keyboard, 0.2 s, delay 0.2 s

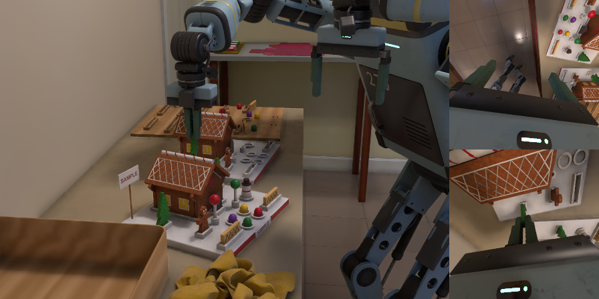R -80 396 1214, 0 100 0, 95 0 -33, 7. L 224 237 956, 0 100 0, -85 0 52, 110. Base. Camera 501, 0 34 94, 100 1 0

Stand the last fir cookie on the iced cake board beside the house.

R> f1
